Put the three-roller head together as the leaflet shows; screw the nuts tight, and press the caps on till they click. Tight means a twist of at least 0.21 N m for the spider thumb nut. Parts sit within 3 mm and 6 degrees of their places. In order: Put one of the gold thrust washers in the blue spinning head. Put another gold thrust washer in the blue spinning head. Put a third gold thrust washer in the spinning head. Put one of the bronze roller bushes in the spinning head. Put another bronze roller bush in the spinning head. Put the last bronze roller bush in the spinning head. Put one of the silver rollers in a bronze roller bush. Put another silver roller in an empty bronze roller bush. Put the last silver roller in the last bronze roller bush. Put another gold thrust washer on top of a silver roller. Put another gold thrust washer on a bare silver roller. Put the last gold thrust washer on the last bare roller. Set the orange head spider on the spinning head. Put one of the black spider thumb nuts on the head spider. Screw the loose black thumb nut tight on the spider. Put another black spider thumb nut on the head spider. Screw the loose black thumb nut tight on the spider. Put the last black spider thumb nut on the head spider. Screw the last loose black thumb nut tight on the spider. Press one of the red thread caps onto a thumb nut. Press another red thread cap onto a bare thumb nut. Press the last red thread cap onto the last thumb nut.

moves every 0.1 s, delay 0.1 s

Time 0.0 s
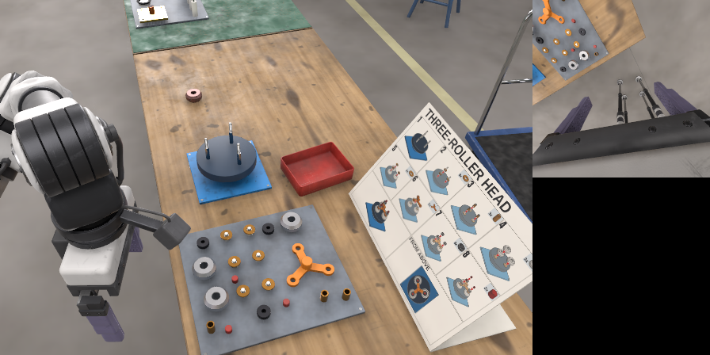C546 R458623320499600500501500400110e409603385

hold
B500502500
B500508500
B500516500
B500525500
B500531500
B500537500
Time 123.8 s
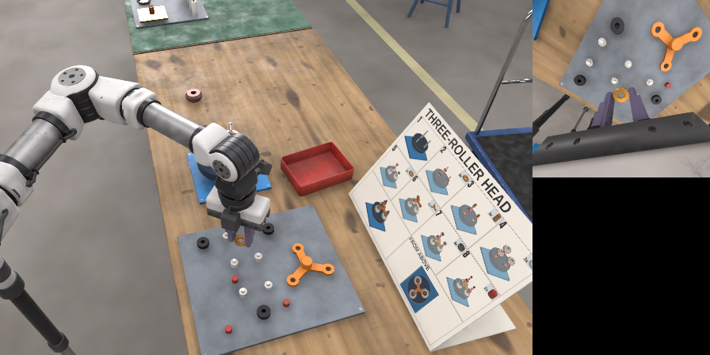C546 R488686386500600499593499463027e411629431

R497483554
R496482553
R496483553
R496483553
R497484554
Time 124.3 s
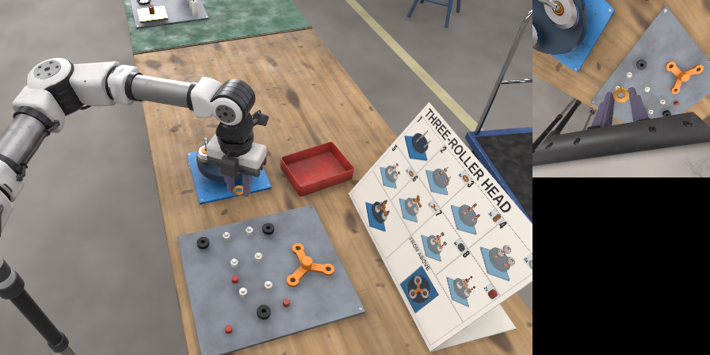C546 R487677413500600499593499463027e399627433

R497485554
R497488554
R496491553
R497495549
R497497541
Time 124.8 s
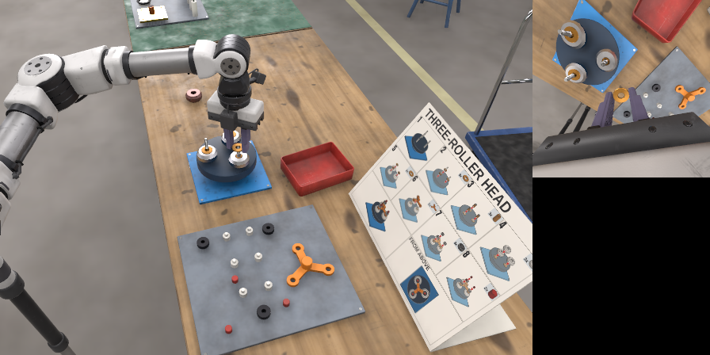C546 R485671440500600499593499463027e396625434

R498499529
R499499519
R500500509
R500500503
hold
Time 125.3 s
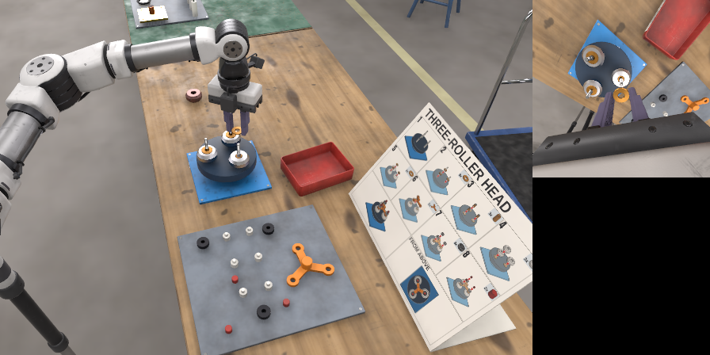C546 R485670451501600499593499463027e397624433

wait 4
R500507500
R500515500
R500521500
R500521500
R500518500
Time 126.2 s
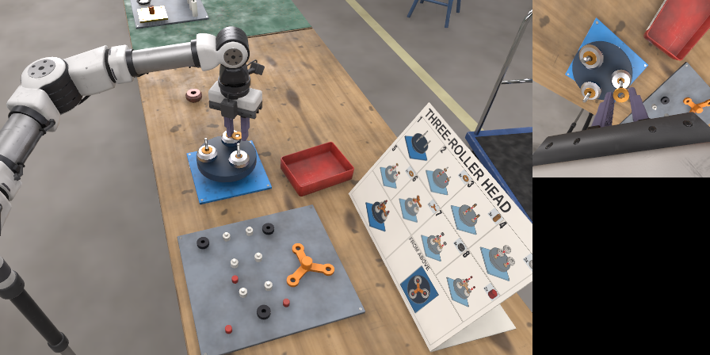C546 R485675451500600499593499463027e396627434

R500515500
R500514501
R500517500
R500518500
R500517500
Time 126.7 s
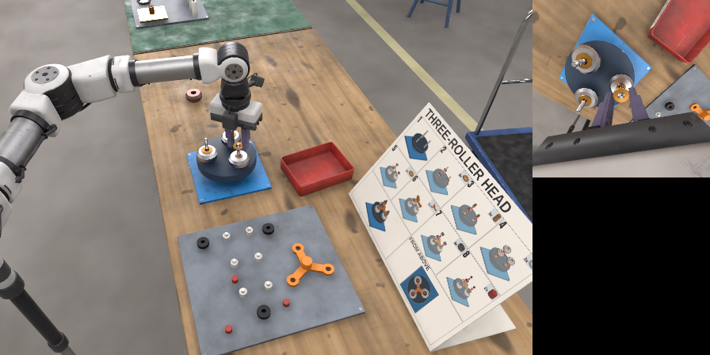C546 R485684451501600499593499463027e396631434

R500514501
R500511500
R500506500
hold
R500500500
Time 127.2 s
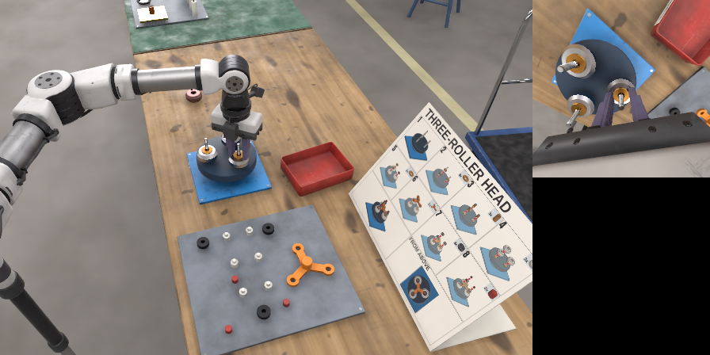C546 R485690451501600499593499463027e396634435

hold
hold
R500500500500500501515
R500500500500500501510
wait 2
R499495500
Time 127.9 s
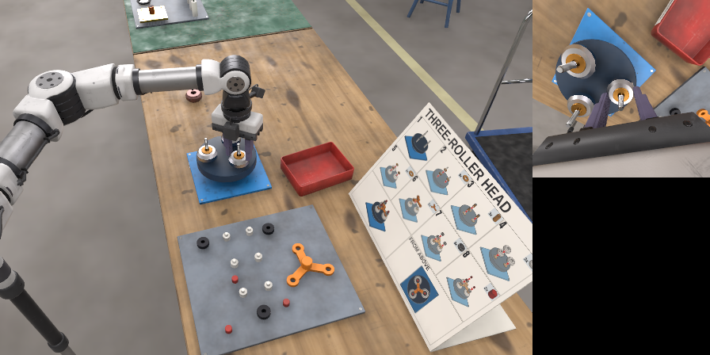C546 R485690451500600499593500463042e396634435

R500486500
R501473498500499499500
R504461493500497499500
R510460482500495500496
R519472467500493500500
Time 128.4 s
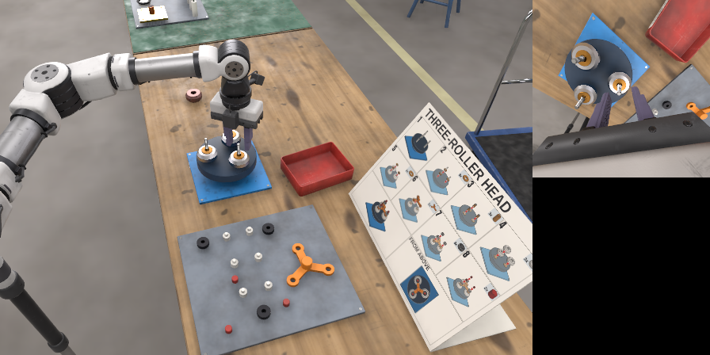C546 R485678449501600500594499466032e396629434

R526490456500491500500
R529505452500488500500
R529514451500486500500
R528520452500484500500
R527522453500483500500
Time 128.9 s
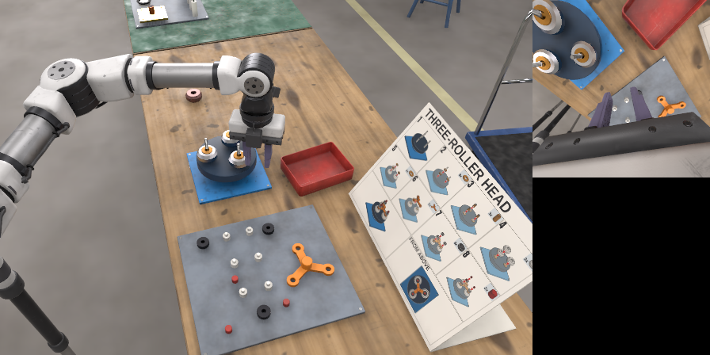C546 R498677427500600500599500485033e407626431

R527523453499482500500e530513491
R527523454499482500500
R528523454500482500500
R527522454500484500500
R527523453500487499500
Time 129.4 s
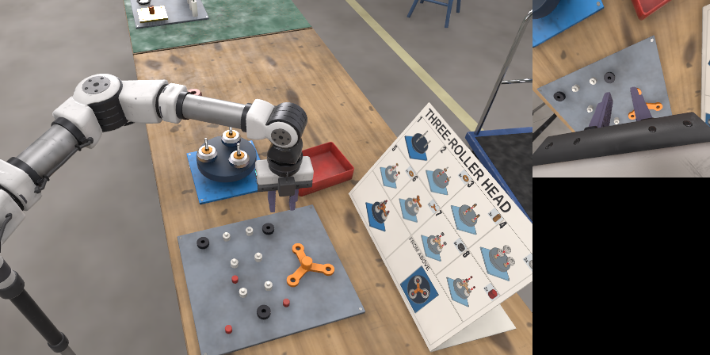C546 R512688404499600500599501515033e422631426

R525522456500490499500
R523519462500492500500
R518514470500494500500
R512510479500496499500
R506506488500498499500
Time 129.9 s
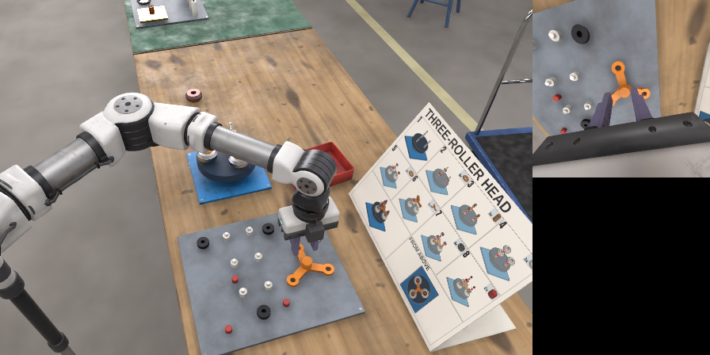C546 R522698385499600500595501530033e438635417

hold
R501500499
hold
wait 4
R500506500
R500511501
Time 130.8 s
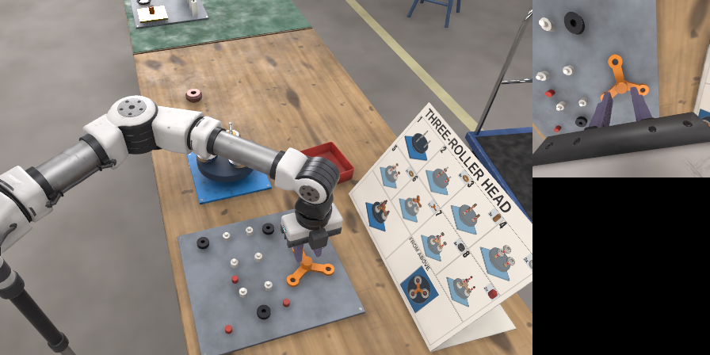C546 R523699383500600500595500531033e439636416

R500517501
R501519501
R500517501
R500511500
R500505500
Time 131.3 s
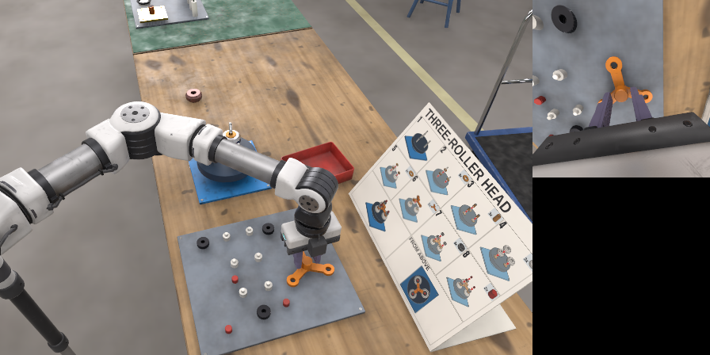C546 R524706383500600500595500531033e440639415

R500502500
hold
R500500500500499500479
R500500500
hold
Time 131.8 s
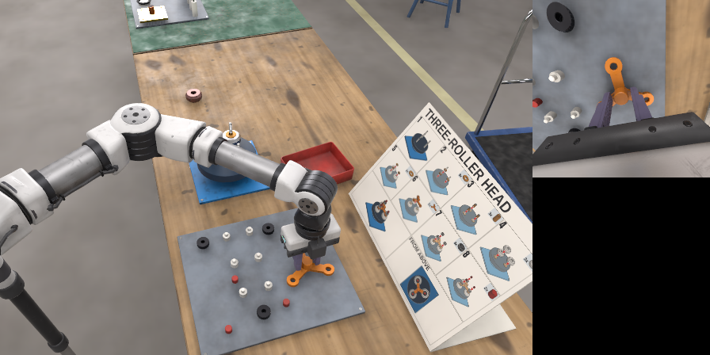C546 R524708383500600500595500532033e440640415

hold
hold
hold
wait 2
R500493500
R499484500
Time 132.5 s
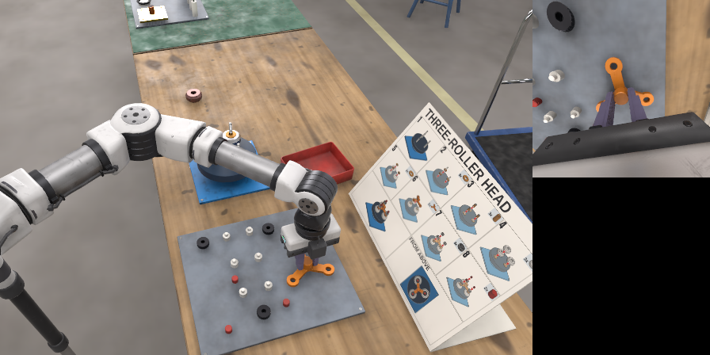C546 R524708383500600500595500532023e440640415

R498469503
R495458507500501500500
R489455519
R481458529500502500500
R475464540500504500500
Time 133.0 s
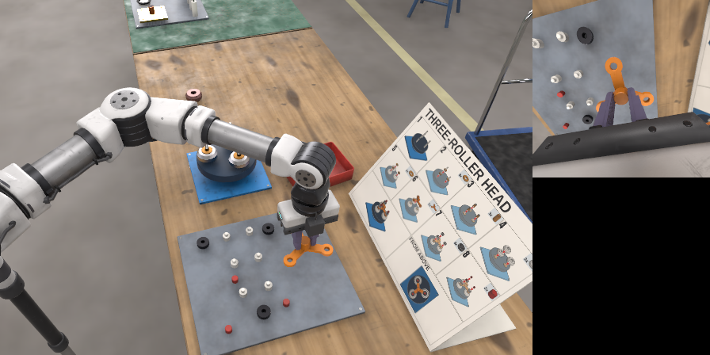C546 R521691388500600500595500531023e437633417

R472469543500506500500
R471472545500508501500
R471473545500510501500
R471472545500512500500
R471474545500513500500
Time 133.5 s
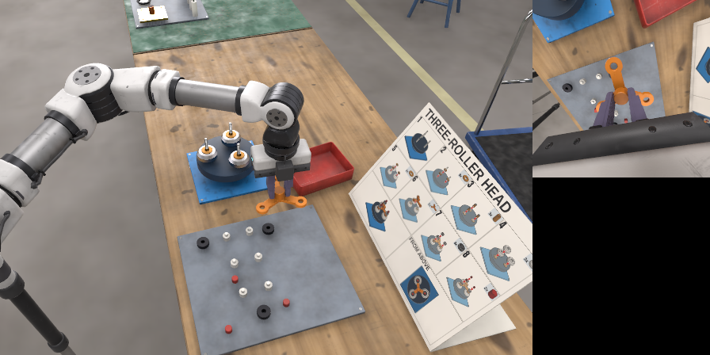C546 R507676410500600500598500518023e420625426

R470477546500515500500e469496510
R470481548500515501500
R469485549500515500500
R468489550500514500500
R468494550501512500500
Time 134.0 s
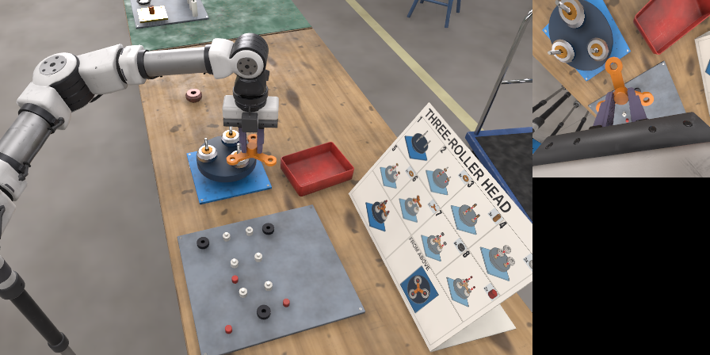C546 R492667433500600499600499493023e404623431

R468498549501510501500
R471499545500508501500
R475499539500506500500
R482499528500504500500
R489499518
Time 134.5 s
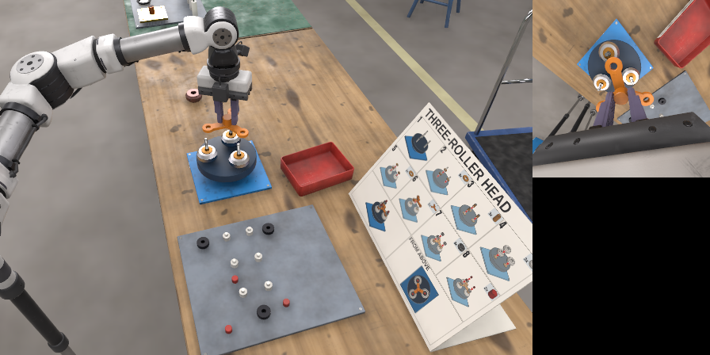C546 R478666456500600499598500478023e393623434

R495499508500501500500
hold
hold
hold
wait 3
R500506500
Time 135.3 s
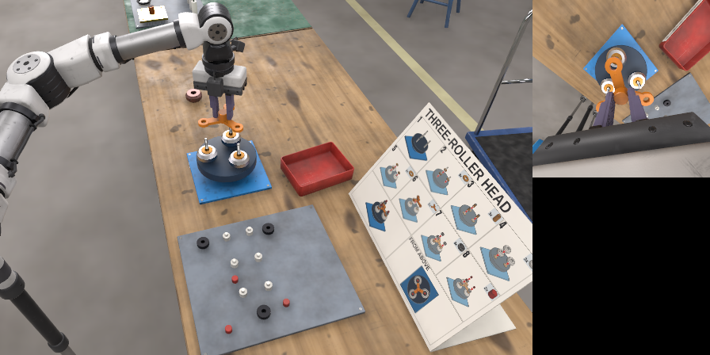C546 R476666459500600499597500477023e391624434

R500514500
R500521500
R500522500
R499519500
R499516500
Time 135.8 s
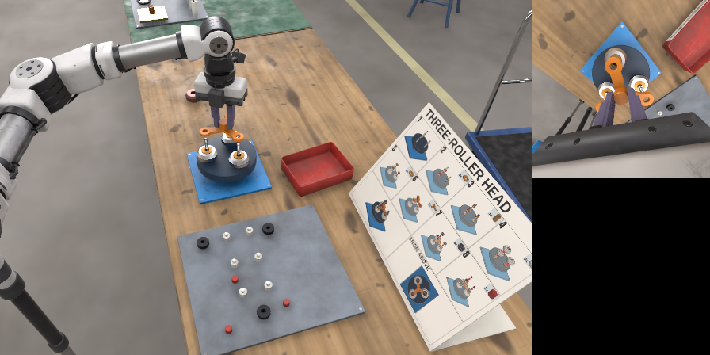C546 R476674459500600499597500477023e390627435

R500514500
R500514500
R500515500
R500517500
R500515500
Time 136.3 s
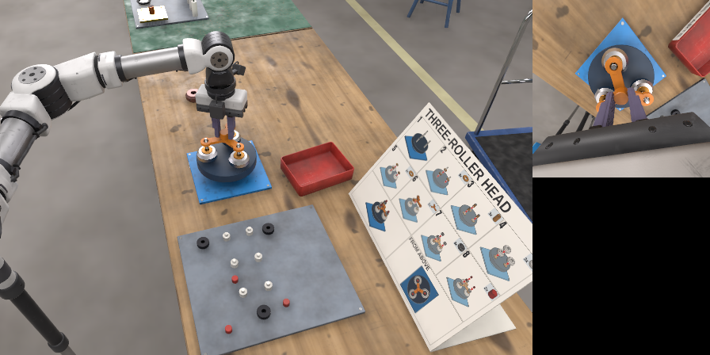C546 R476682459500600499597500477023e389631435

R500511500
R500505500
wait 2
R500500500500500500515
R500500500500500500510
hold
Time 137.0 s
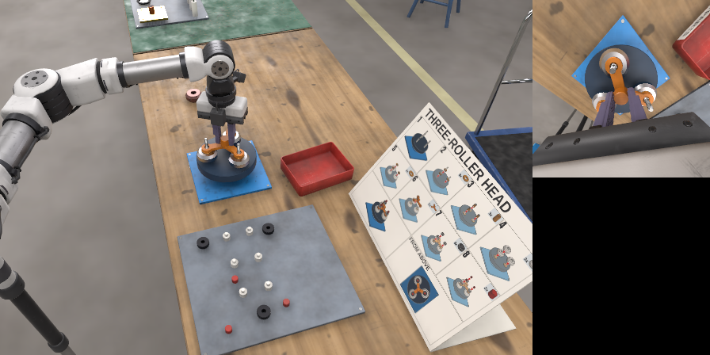C546 R476686459500600499597500477023e389634435

hold
R500498499
R500490499
R500481499
R502476497
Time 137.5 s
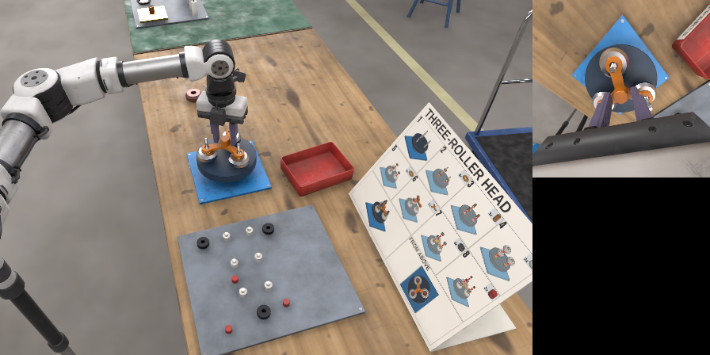C546 R476685459500600499597500477033e389633435

R504476493500498500500
R506480488500495500500
R507485486500491500504
R509490484500486500500
R509494483500482500500
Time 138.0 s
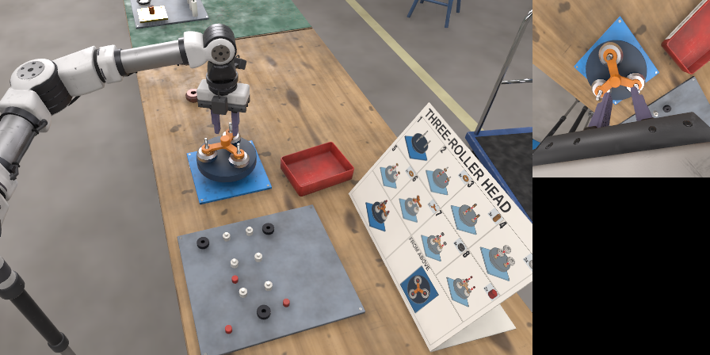C546 R478675455500600500599500483033e391627435

R510497481500480500500
R510498481500480500500
R510499481500480500500
R510500482500480500500
R510502482500481500500
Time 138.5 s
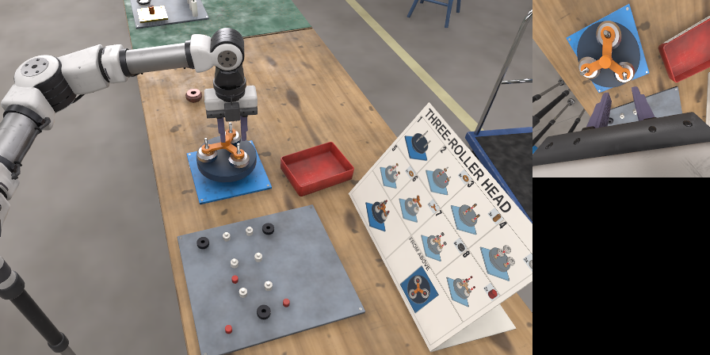C546 R483673446500600500599500516037e394625434

R510504482499481500500
R510506482499480500500
R510507482500480500500
R509508482500480500500
R509509483500480500500
